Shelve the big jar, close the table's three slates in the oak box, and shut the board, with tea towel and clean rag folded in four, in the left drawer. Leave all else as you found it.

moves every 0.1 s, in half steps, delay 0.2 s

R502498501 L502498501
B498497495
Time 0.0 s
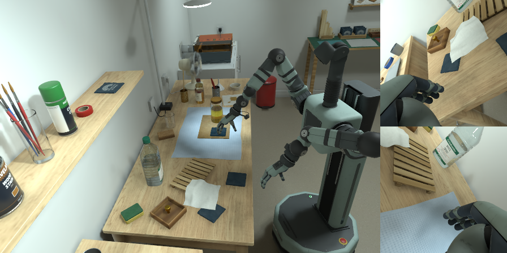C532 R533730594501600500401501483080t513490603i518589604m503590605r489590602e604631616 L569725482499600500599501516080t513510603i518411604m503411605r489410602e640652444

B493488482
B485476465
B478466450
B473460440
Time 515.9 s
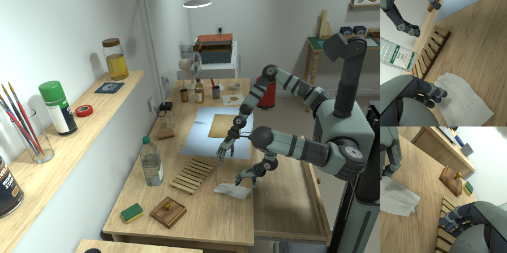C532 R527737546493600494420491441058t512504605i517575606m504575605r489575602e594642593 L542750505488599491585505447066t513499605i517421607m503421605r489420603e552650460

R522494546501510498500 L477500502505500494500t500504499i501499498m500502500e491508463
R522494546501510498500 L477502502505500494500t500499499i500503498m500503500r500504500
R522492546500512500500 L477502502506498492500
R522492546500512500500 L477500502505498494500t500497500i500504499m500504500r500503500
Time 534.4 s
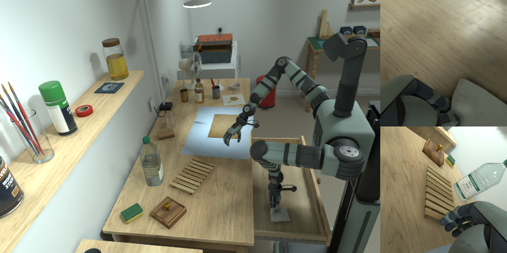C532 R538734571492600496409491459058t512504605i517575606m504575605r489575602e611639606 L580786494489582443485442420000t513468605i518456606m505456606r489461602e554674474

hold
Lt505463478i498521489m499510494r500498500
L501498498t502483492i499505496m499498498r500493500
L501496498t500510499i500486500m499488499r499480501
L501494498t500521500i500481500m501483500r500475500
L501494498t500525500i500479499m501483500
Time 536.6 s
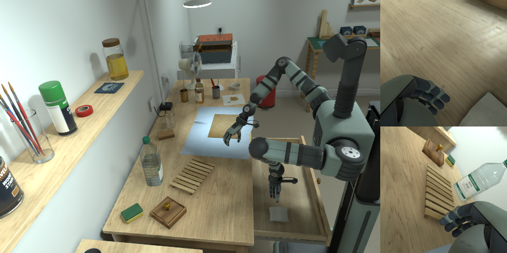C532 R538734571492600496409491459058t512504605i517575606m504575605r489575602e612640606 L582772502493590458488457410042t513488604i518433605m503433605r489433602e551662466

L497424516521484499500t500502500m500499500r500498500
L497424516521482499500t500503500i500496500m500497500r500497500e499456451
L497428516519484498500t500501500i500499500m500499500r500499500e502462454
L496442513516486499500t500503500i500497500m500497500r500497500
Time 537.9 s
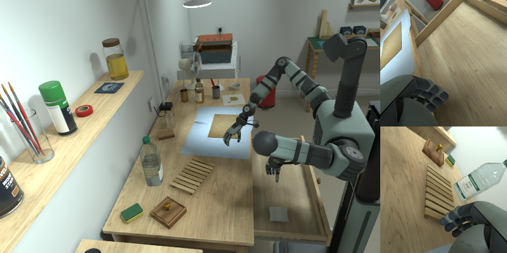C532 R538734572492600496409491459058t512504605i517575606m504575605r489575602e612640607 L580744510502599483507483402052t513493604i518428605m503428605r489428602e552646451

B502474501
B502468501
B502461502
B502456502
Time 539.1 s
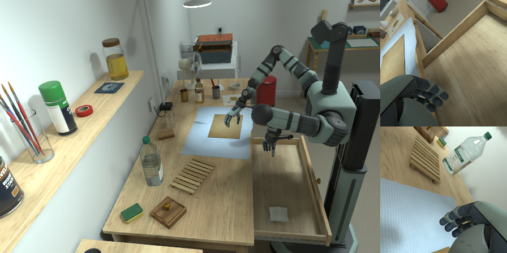C532 R545734625492600496410491457058t512504605i517575606m504575605r489575602e619640664 L588744564502599483509483402052t513493604i518428605m503428605r489428602e562646507

B504436502
B504437503
B504439503
B503441502
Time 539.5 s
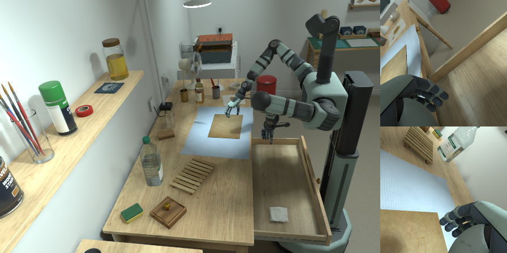C532 R549734652492600496410491457058t512504605i517575606m504575605r489575602e622640692 L592744592502598483510483402052t513493604i518428605m503428605r489428602e566646534

B503445502
B503449502
B503453502
B503458502
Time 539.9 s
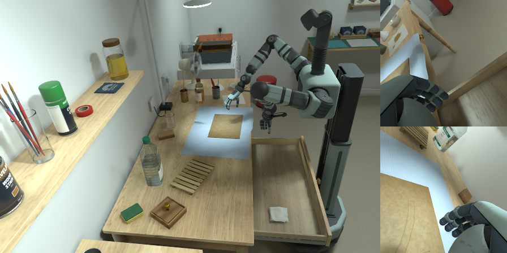C532 R552734677492600496411491456058t512504605i517575606m504575605r489575602e624640716 L595744616502598483511483402052t513493604i518428605m503428605r489428602e569646558

B503464502
B502470501
B501476501
B501482501
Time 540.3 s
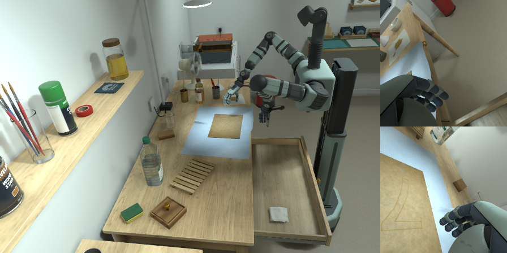C532 R553734693492600496411491455058t512504605i517575606m504575605r489575602e625640732 L597744634502598483511483402052t513493604i518428605m503428605r489428602e572646573

R502498496500500500500 B501489500
R502498496
hold
hold
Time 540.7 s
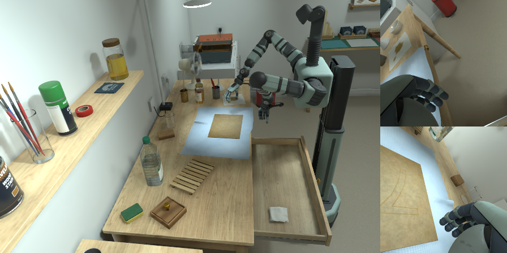C532 R554734700492600496411491455058t512504605i517575606m504575605r489575602e626640737 L598744640502598483511483402052t513493604i518428605m503428605r489428602e572646578

hold
hold
hold
hold
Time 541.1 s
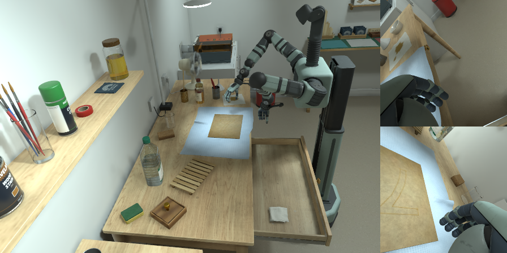C532 R554734699492600496411491455058t512504605i517575606m504575605r489575602e626640737 L598744639502599483511483402052t513493604i518428605m503428605r489428602e572646579

hold
hold
R494502490t500499500i500501500m500501500r500501500 L483498494500498500500t500501500i500499500m500499500r500499500
R485506484503502499500t500497500i500502500m500502500r500503500 L460496490502494501500
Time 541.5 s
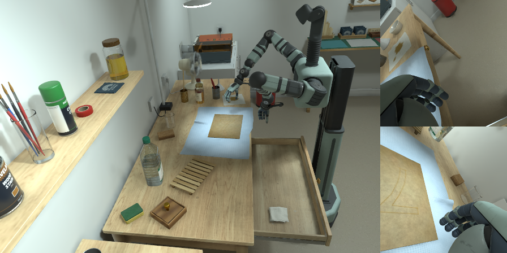C532 R554734700492600496411491455058t512504605i517575606m504575605r489575602e626640737 L598744640502599483511483402052t513493604i518428605m503428605r489428602e572646579

R474510476504504497500i500503500 L436494485504490502500t500503500i500497500m500497500r500497500
R466514468504504495500m500502500 L421494480504490500500t500501500i500499500m500499500r500499500
R464514465506504496500t500497500i500503500m500503500r500503500 L413494478503490499500t500504500i500497500m500496500r500497500
R464514465506504496500 L412494480502488501500t500501500i500499500m500499500r500499500
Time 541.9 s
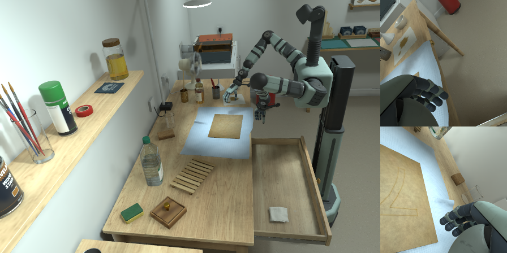C532 R550736696494600498410493457062t512502605i517577606m504576605r489577602e618640732 L588743638503599484516484403055t513495604i518426605m503426605r489426602e572646569

R465514467504504497500t500496500i500503500m500504500r500503500 L414494481501488503500t500504500i500496500m500496500r500496500e502510463
R465514467504504497500t500498500 L414492481504488502500t500501500i500499500m500499500r500499500e502512468
R465516467506504496500t500497500i500503500m500503500r500503500 L414494481504488502500t500505500i500496500m500496500r500496500e501510476
R465514466506504496500m500502500 L413494483504488502500t500501500i500499500m500499500r500499500
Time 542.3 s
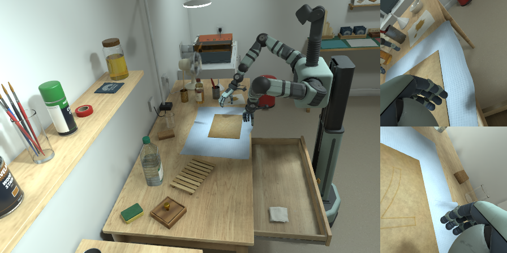C532 R542740689497600501409498459069t512499605i517580606m504580606r489580602e609642723 L568742634504599486524486404061t513497604i518424605m503424605r489423602e573647561

R465514467505504498500t500496500i500503500m500503500r500504500 L414500490502488501500t500504500i500496500m500496500r500496500
R465514467504504497500t500498500 L414504499502488501500t500501500i500499500m500499500r500499500
R466516468504504495500t500497500i500503500m500504500r500504500 L415512510502490501500t500505500i500496500m500495500r500495500
R465516467506504496500 L418518518504490502500t500501500i500499500m500499500r500499500
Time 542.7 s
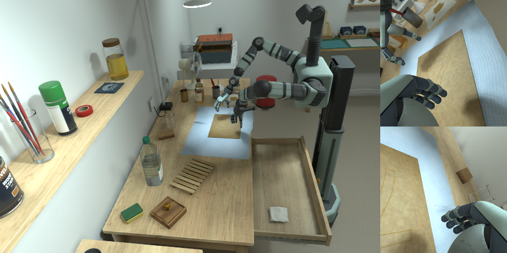C532 R533743682500600505408502462076t512495605i517583606m504583606r489584602e600645713 L548742631504599488533488406067t513500604i518421605m503421605r489420602e572649561

R464514469505504498500t500497499i500503499m500504500r500503500 L419522521503490504500t500504500i500496500m500496500r500496500
R465514467504504497500m500502500 L416520522501488503500t500501500i500499500m500499500r500499500
R466516468504504497500t500496499i500503499m500503500r500503500 L416520522501488503500t500505500i500495500m500495501r500495500
R471520473505504498500 L418522523502490501500t500501500i500499500m500498500r501498500
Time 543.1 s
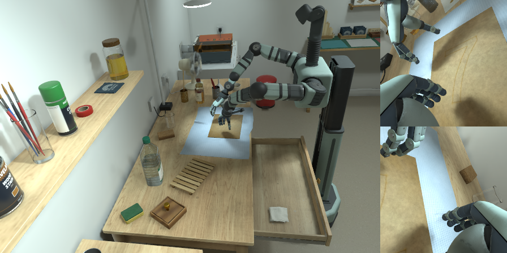C532 R525747676503600509407506465080t512493604i517586605m503587606r489587602e594650702 L530746635504599491540490409074t512504604i518417606m503418605r489417602e569657570

R484530483 L423526521502490501500t500504499i500496499m500496500r501496500
R496540494 L434530517503492504500t500504499i500496499m500496500r500496500
R502538501500500500500 L464536510
R502526501 L490538502501498503500
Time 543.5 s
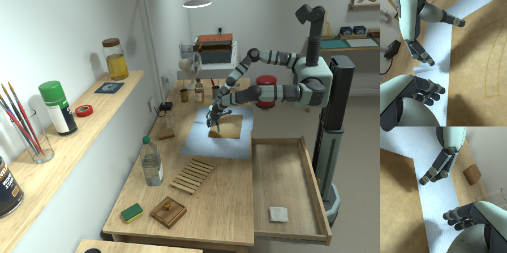C532 R520753671505599511406509467080t512489603i518589604m503589606r489590602e590657696 L512752640505600492547490412080t512507604i518414605m503414605r490413603e569669584

R503512499 L501522498
hold
hold
hold
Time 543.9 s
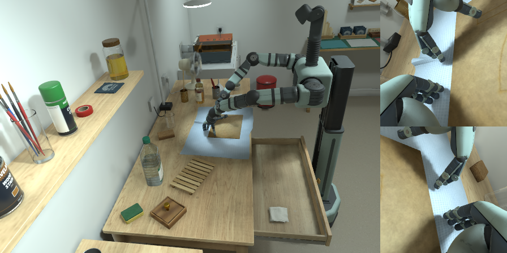C532 R520759671505599511406509467080t512489603i518589604m503589606r489590602e590661695 L509759641504600493548492413080t512511603i518410604m503411606r489410602e569674587

hold
hold
R502498501
L504498500
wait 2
R502498501
hold
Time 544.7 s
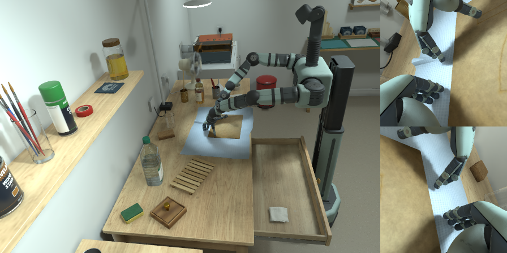C532 R519758671505599511406509467080t512489603i518589604m503589606r489590602e590661695 L509758641504600493549492413080t512511603i518410604m503411606r489410602e569674587

L503500499
L503504499
L505508498
L505506498
L504504497
hold
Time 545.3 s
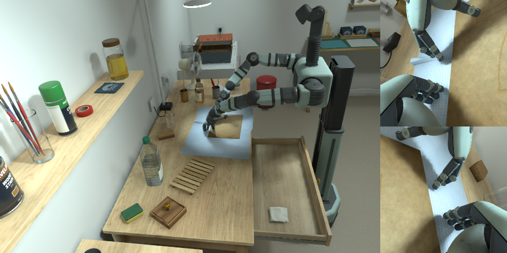C532 R519758671505599511406509467080t512489603i518589604m503589606r489590602e590661695 L509760641504600493548492413080t512511603i518410604m503411606r489410602e569675587

L504504497m501499500
L503504499
hold
hold
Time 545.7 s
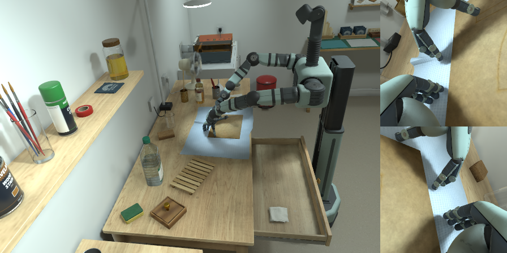C532 R520758671505599511406509467080t512489603i518589604m503589606r489590602e590661695 L509760641503600493549493413080t512511603i518410604m503411605r489410602e569676587

L505504498
Lm500498500
hold
L505506498
Lm499498500
hold
Lm499497500
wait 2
R503500499502500501500
R504502497507498503500
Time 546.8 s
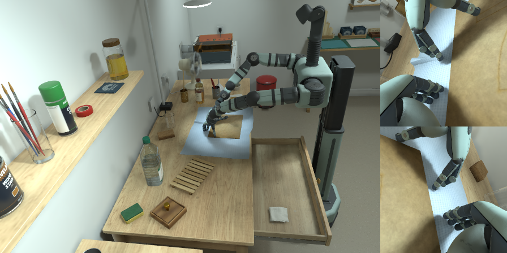C532 R520758671505599511406509467080t512489603i518589604m503589606r489590602e590661695 L509760641503600494548493413080t512511603i518410604m503411605r489410602e569676587

R504502497513498504500
R505502498513500504500
R505502498510500503500
R502504501
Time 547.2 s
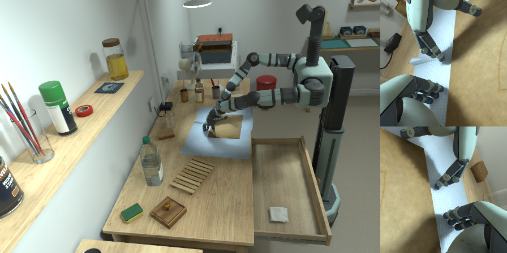C532 R520759671503598519406509467080t512489603i518589604m503589606r489590602e589660692 L509760641503600494548493413080t512511603i518410604m503410605r489410602e569676587

R502504501502500501500
R503506499
R503506499
R502506501 L504504497
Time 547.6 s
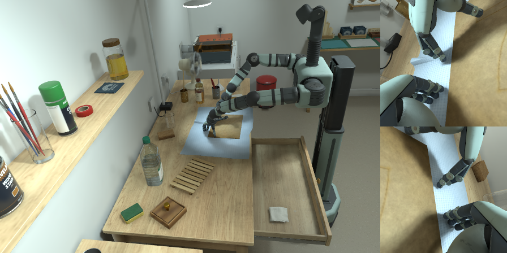C532 R520760671502598521406509467080t512489603i518589604m503589606r489590602e589661691 L509760641503600494548493413080t512511603i518410604m503410605r489410602e569676587

R502504501
R502504501 L505504498
Lm500498501
Lm500499501
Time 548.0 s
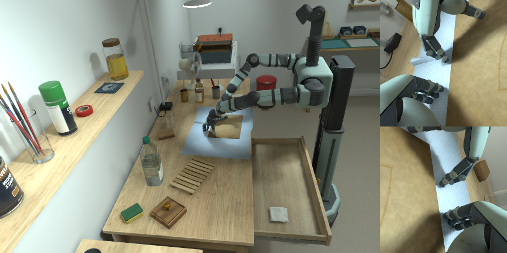C532 R520761671502598521406509467080t512489603i518589604m503589606r489590602e589662691 L509760641503600494548493413080t512511603i518410604m503410605r489410602e569676587

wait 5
Lm501499500
R503498499
R507498499 Lm501500499
R512498499
R514498498
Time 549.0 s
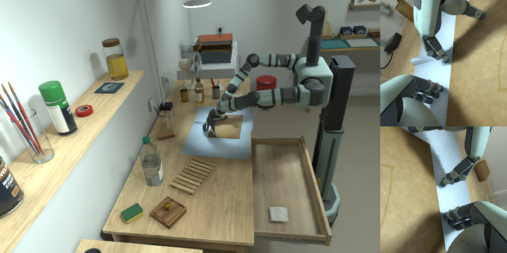C532 R521761671502598521406509467080t512489603i517589604m503589606r489590602e589661691 L509760641503600494549493413080t512511603i518410604m504410605r489410602e569676587

R517498497
R521498497 Lm500500501
R524500496 L505504498
R527500495
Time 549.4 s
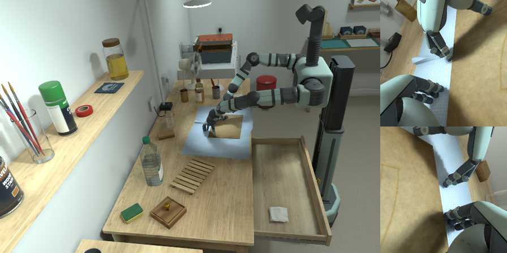C532 R524761670502598521406509467080t512489603i517590604m503589606r489590602e589659692 L509760641503600494549493413080t512511603i518410604m504410604r489410602e569676587

R527500495 Lm500501501
R526502497i501498501
R526502497
R529502496
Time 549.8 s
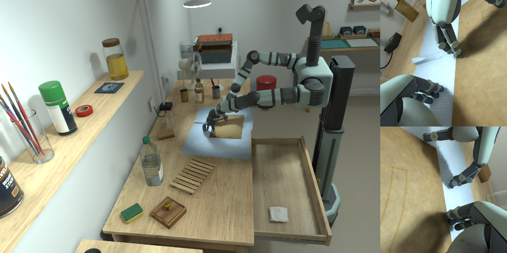C532 R529761669501598521406508467080t512489603i517590604m503591605r489590602e590657693 L508760641503600494549493413080t512511603i518410604m504410605r489410602e569676587

R527502495i501498501
R521502497m501498500
R517502497 Lm499500501
Ri501497501
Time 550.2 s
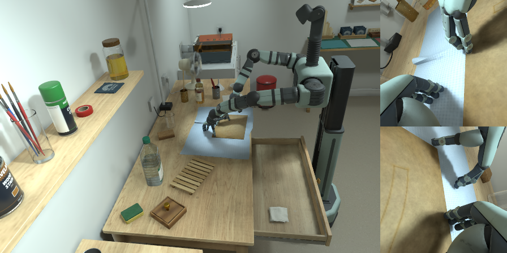C532 R534761668501598521406508467080t512489603i518590604m503591605r489590602e590655694 L508760641503600494549493413080t512511603i518410604m504410605r489410602e569676587

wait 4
Rm501498500
R502504501i501497501
Lm500501500
R507504499m500498500
R514504498
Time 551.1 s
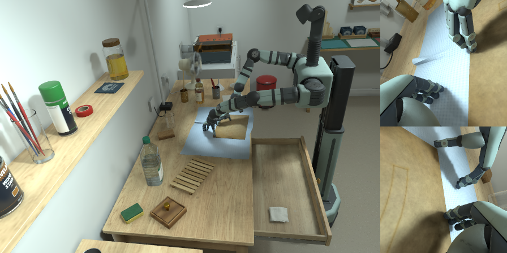C532 R535761668501598521406508467080t512489603i518589604m504590605r489590602e591654694 L509760641503600494548493413080t512511603i518410604m503410606r489410602e569676587

R520504494 L506506496
R523504493i501496501 L506506496
R524504492
R524504492 Lm500501500
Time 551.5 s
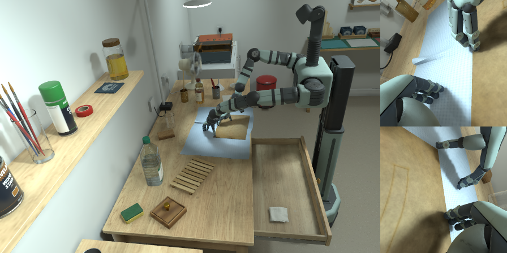C532 R537761667501598521406508468080t512489603i518590604m503590605r489590602e591653694 L509760641503600494548493413080t512511603i518410604m503410605r489410602e569676587

R524504492
R526504492m501498501
R526504492
R524504492i501495502
